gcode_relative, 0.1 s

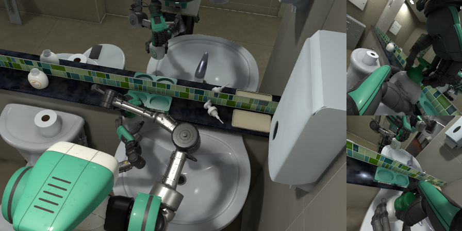R 508 -1 1139, 0 0 -100, 89 -46 0, 38, tips 18 20 124, 21 73 126, 3 74 125, -12 68 122, -28 70 109. L 509 -5 1080, 97 -11 -23, -14 -98 -12, 77, tips 14 -1 125, 20 -97 126, 4 -89 125, -13 -90 122, -27 -92 108. Base. Camera -324 -346 2310, 58 11 -80, 20 -98 1

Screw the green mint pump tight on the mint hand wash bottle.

T1 G91 G1 X0.0 Y0.0 Z0.0 A0.0 B0.0 C0.0 S23.5
T2 G91 G1 X0.4 Y0.1 Z-0.5 A0.0 B0.0 C0.0 S62.2
T2 M100 (thumb) 0.1 4.5 1.1
T2 M100 (index) 0.4 -1.8 -0.1
T2 M100 (middle) -0.6 -1.5 0.4
